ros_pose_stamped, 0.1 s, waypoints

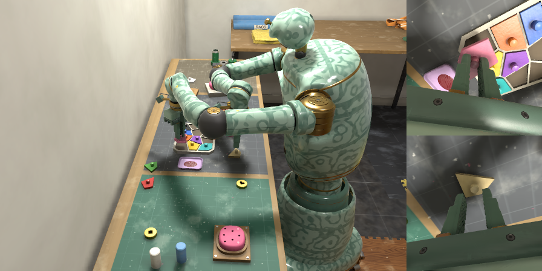R 359 71 58, 1 0 -100, -13 -99 -1, 25. L 579 50 72, 0 0 -100, -65 -76 0, 12. Camera 402 1234 847, 6 -84 -55, -100 -7 -1
right_pose: {position: {x: 0.3594, y: 0.0706, z: 0.0577}, orientation: {x: -0.998, y: 0.066, z: -0.006, w: 0.003}}
right_gripper: {position: 0.0246}
left_pose: {position: {x: 0.5786, y: 0.0496, z: 0.0722}, orientation: {x: -0.937, y: 0.349, z: 0.000, w: 0.002}}
left_gripper: {position: 0.0125}

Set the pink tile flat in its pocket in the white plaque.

right_pose: {position: {x: 0.3593, y: 0.0709, z: 0.0579}, orientation: {x: -0.998, y: 0.066, z: -0.006, w: 0.003}}
left_pose: {position: {x: 0.5784, y: 0.0466, z: 0.0635}, orientation: {x: -0.943, y: 0.332, z: -0.002, w: -0.001}}
left_gripper: {position: 0.0000}
